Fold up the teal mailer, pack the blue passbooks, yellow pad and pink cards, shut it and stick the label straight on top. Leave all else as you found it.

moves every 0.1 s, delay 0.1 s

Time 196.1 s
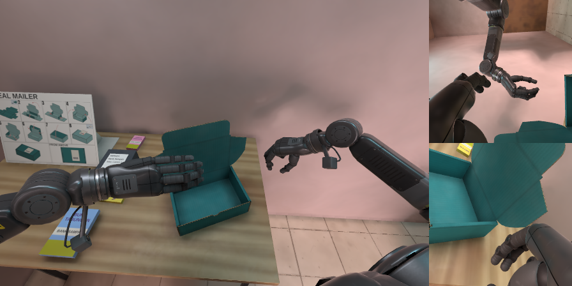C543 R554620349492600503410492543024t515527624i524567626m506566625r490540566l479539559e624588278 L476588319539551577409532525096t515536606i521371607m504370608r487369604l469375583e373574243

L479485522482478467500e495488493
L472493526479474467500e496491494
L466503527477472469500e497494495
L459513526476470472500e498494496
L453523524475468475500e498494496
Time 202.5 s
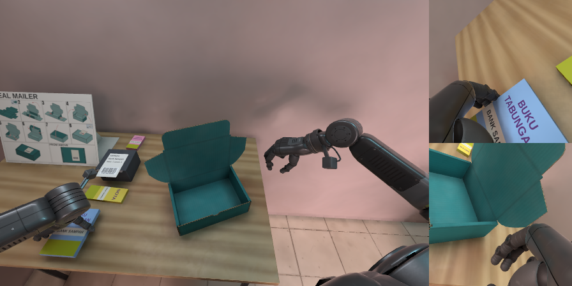C543 R554620349492600503410492543024t515527624i524567626m506566625r490540566l479539559e624588278 L392646309500600500600500495096t517510624i523397625m503398624r487388619l471391598e375577244

L500461500e494480498
L503452500500501500500
L514450500500504500500
L528458501500509500500
L545474502500514500500e507491519
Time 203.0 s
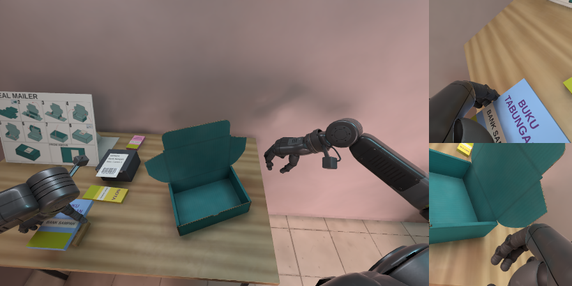C543 R554620349492600503410492543024t515527624i524567626m506566625r490540566l479539559e624588278 L394630309500600500600500493096t519509624i523397624m503398624r487388619l471391598e373569244

L556487503500517500500e512488529
L561496503500518500500e516487535
L561498503500519500500e521492537
L562499503499519499500e524499537
L562499504499519499500e528503537
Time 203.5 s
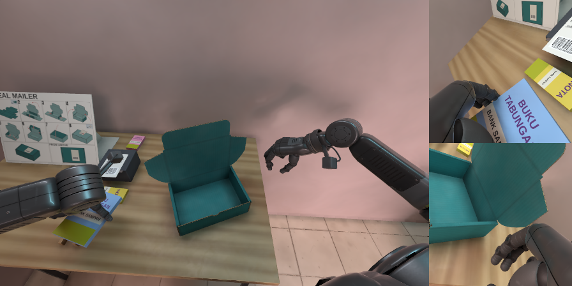C543 R554620349492600503410492543024t515527624i524567626m506566625r490540566l479539559e624588278 L419623310499600501594501467096t519509624i523397624m503398624r487388619l471391598e379564257

L561499506500519499500e532504537
L560498509500519500500e534503536
L560499512500519500500e537503535
L561499515500519499500e539502533
L560500517500519499500e540501530
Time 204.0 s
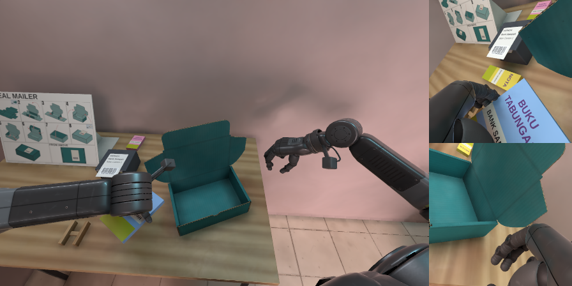C543 R554620349492600503410492543024t515527624i524567626m506566625r490540566l479539559e624588278 L448623314499600500579500439096t519509624i523397624m503398624r487388619l471391598e394566275

L558500518500519499500e541499527
L558499519501519500500e541499524
L559499519501519499500e544497522
L558499519500519499500
L557501519500519499500
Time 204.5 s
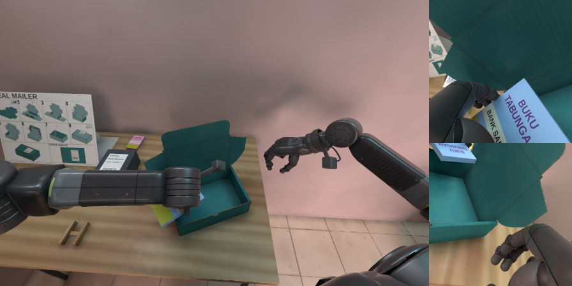C543 R554620349492600503410492543024t515527624i524567626m506566625r490540566l479539559e624588277 L477623323499600500557500418096t519509624i523397624m503398624r487388619l471391598e414566288

L550508516501516499500e538514510
L541514513501513499500e531527504
L523513507501508500500e518525500
L509506503
hold
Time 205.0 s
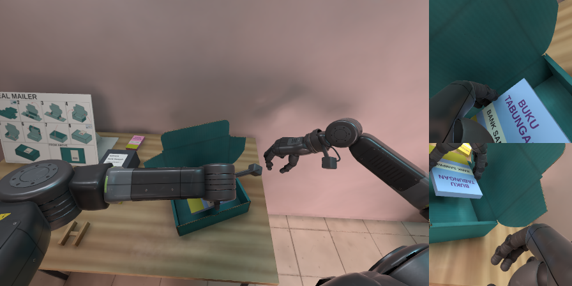C543 R554620349492600503410492543024t515527624i524567626m506566625r490540566l479539559e623588277 L498628330499600499535500406096t519509624i523397624m503398624r487388619l471391598e429572292

L499499499500500499500
hold
L497503503
L495511510e499516496
L493523512e500530492
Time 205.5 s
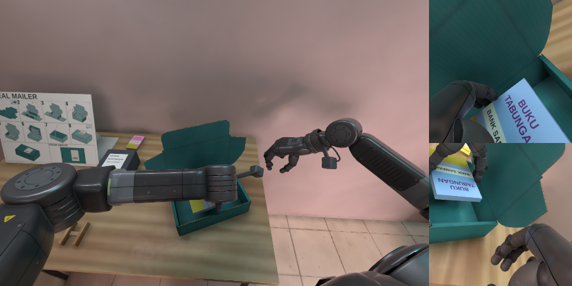C543 R554620349492600503410492543024t515527624i524567626m506566625r490540566l479539559e624588277 L499628331500600500534500406096t519509624i523397624m503398624r487388619l471391598e429573292

L495533508e503542487
L498538503e505544484
L499538500e507545481
L499532499e506536484
L499524498
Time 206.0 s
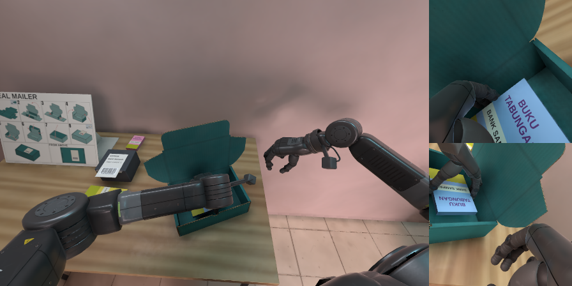C543 R554620349492600503410492543024t515527624i524567626m506566625r490540566l479539559e624588277 L498644335500600499534500406096t519509624i523397624m503398624r487388619l471391598e430591286

L499514499
hold
hold
Lm500507500
hold
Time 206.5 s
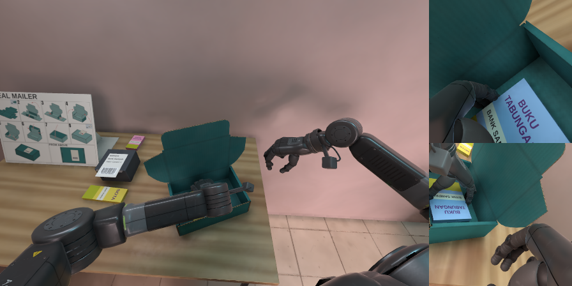C543 R554620349492600503410492543024t515527624i524567626m506566625r490540566l479539559e624587278 L497650334500600500534500406096t519509624i523396624m504397624r487388619l471391598e431597283

Lt500485503i500507502m500505501
L499500500t500495501i500502500m500502500
Lt500501500i500499500m500500501l500499500
Lt500501500m500499500r500498499l500498499
Lt500501500i500500501m500498500r500497498l500498498
Lt500501500i500498500m500497500r500496498l500498498
Lt499504498i500495498m500493499r500495496l500497497
Lt497505497i499496498m500492499r500497498l500497498
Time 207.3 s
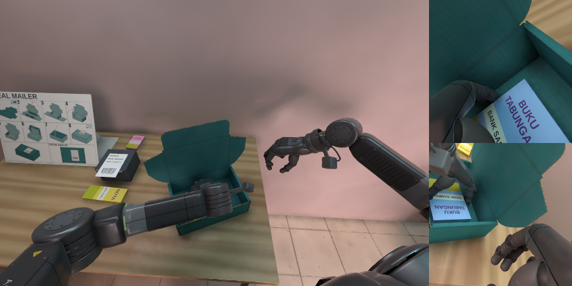C543 R554620349492600503410492543024t515527624i524567626m506566625r490540566l479539559e624587278 L497650335500600500534500406096t519513623i523393624m504396624r487384617l472390598e431597283

Lt497502499m500494500r500500499
Lt497499500i499499499m500500501r500503502
Lt499498501i499497499r500504503l500501501
Lt499499500i499496498m501503501r500504503l500503502
Li499497498r500504503l500504503
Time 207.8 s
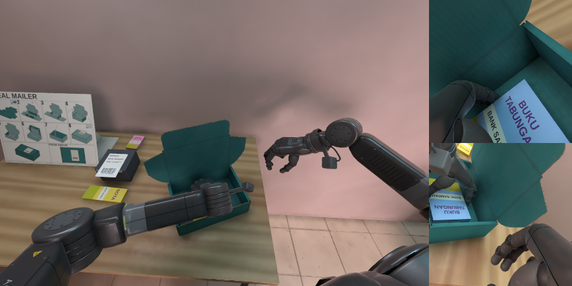C543 R554620349492600503410492543024t515527624i524567626m506566625r490540566l479539559e624587277 L497650335500600500534500406096t515515622i521393624m504389624r487385617l472388597e431597283

Li500499499m501504500r500505502l500504503
Li500499499m500504500r500504502l500503502
Lm500503501
L500490499t500496502i500501501m500505502r500505502l500505503
L500471499t500491503m500510502r500510501l500509505
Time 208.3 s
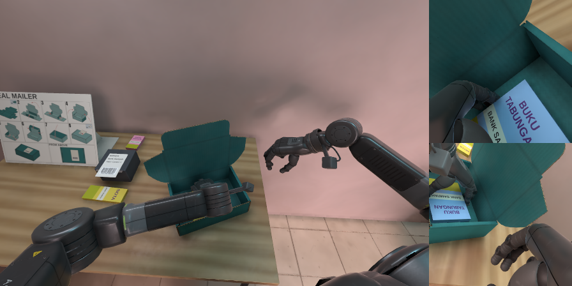C543 R554620349492600503410492543024t515527624i524567626m506566625r490540566l479539559e624587277 L497650335500600500534500406096t515514622i521395624m504392624r487391620l472394601e431597283

L500454499t500489502m500511500r500512501
L499447498t500491501i501498499m500512500r500512500e498475512
L495450492t500491500m500505500r500505500e492466514
L487454484500502500500t500495500i500497499m500505500r500505500e483467510
L472467478500504500500t500495500m500504500r500504500e468478499
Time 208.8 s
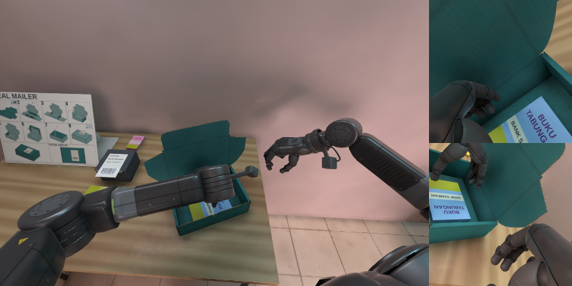C543 R554620349492600503410492543024t515527624i524567626m506566625r490540566l479539559e623587277 L497630333500600500534500406084t515500624i521394624m504407625r487406622l472402606e429588287

L455481476500507500500i500501500m500501500r500499500l500502501e451489486
L442493477499508500500t500490500i500506502m500503500r500498500l500503502e440494475
L437498478499508500500t500499500i500504502m500501500r500502500l500495498e436495467
L438499479499508500500i500508501l500498499e437493461
L439499479500509500500i500512501r500503500l501502501e440493454
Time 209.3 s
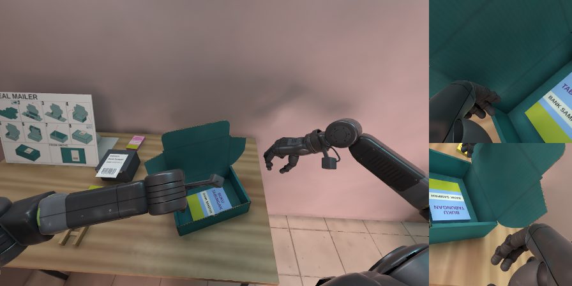C543 R554620349492600503410492543024t515527624i524567626m506566625r490540566l479539559e624588278 L474623322500600500524500403074t515493625i521397625m504411625r488408622l472401605e406582279

L438498481500509500500i500511500l501507503e443494446
L438499484500509500500t500494500i500499500m500501500l500506503
L436499491499509500500t500486500i500500501m500503500
L436500498499509500500t500501500i500503500m500499500l500501500
L436500508500509500500m500499500l500501500
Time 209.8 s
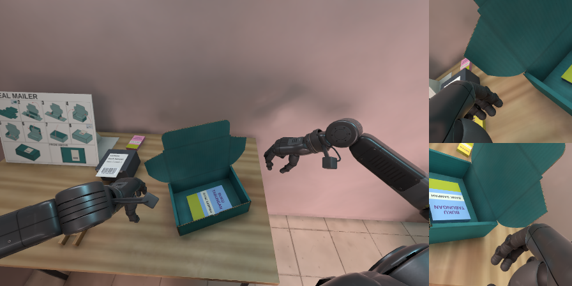C543 R554620349492600503410492543024t515527624i524567626m506566625r490540566l479539559e624588278 L445623315500600500508500400063t515487625i521406626m504413625r488410622l472408608e379578253

L438500516500508500500i500503499
L438501523500508500500e486483470
L441501526500508500500
L446509525501508500500
L456521521501507500500
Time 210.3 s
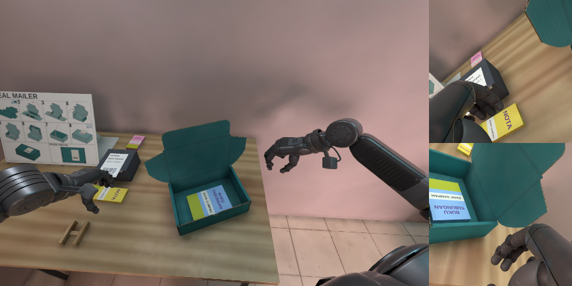C543 R554620349492600503410492543024t515527624i524567626m506566625r490540566l479539559e624588278 L416623324500600499494499400069t515495624i521411625m504411625r488410622l473412610e370570235

L469535514
L484545507500502500500
L495540501
L500523499
hold
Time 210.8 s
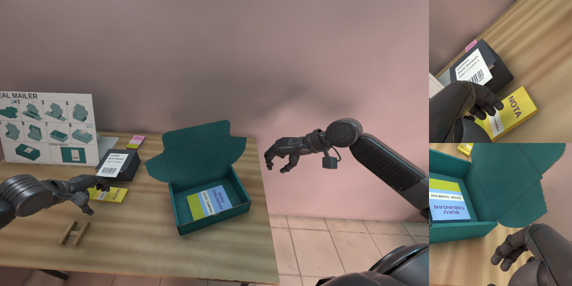C543 R554620349492600503410492543024t515527624i524567626m506566625r490540566l479539559e624588278 L405640329500600499489499401069t515495624i521411625m504411625r488410622l473412610e371574234

hold
hold
hold
hold
L498510502
L498520503
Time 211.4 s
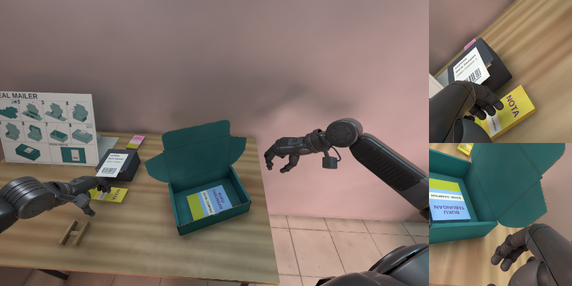C543 R554620349492600503410492543024t515527624i524567626m506566625r490540566l479539559e624588278 L406641329500600500489500401069t515495624i521411625m504411625r488410622l473412610e371575234

L498523502
L499516500
L498508493
L498504486e496496490
L497503481m500500501
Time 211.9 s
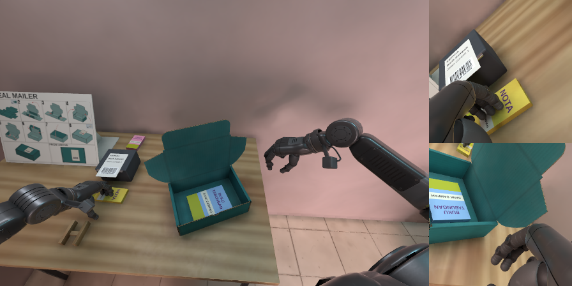C543 R554620349492600503410492543024t515527624i524567626m506566625r490540566l479539559e624588278 L405648329500600501489501401070t515495624i521411625m504409625r488410622l473412610e372578235

L497503479
L497503479
L497502480m500505500
L497494488
L497484501m500501500
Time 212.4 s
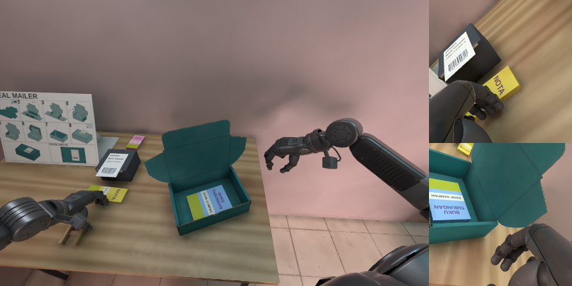C543 R554620349492600503410492543024t515527624i524567626m506566625r490540566l479539559e624588278 L404648320500600500489500401069t515496624i521411625m504411625r488410622l473412610e370576228

L496484515m500499500
L494491526
L493496532
L492498532
L495498521
